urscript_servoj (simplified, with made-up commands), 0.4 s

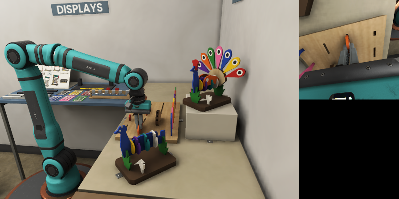R joints 27 -11 117 0 74 -93, 480 -214 901, -1 0 -100, -92 40 1, 5. Camera 332 -1068 1351, 22 91 -35, 97 -24 -4
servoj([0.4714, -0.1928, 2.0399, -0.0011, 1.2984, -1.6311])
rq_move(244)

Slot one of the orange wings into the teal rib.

servoj([0.5871, -0.1707, 1.8958, -0.0007, 1.4131, -1.5340])
rq_move(255)
